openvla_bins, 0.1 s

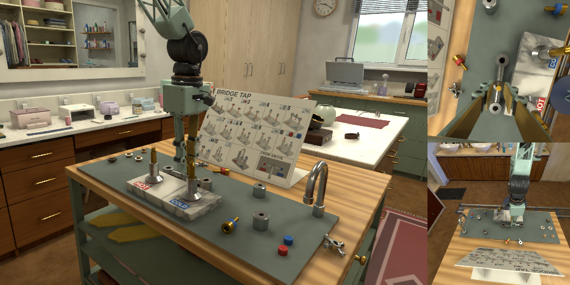R -85 64 861, -4 95 30, -56 23 -80, 30. Camera 1257, 4 -95 -30

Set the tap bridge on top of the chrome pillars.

128 129 128 128 128 128 44
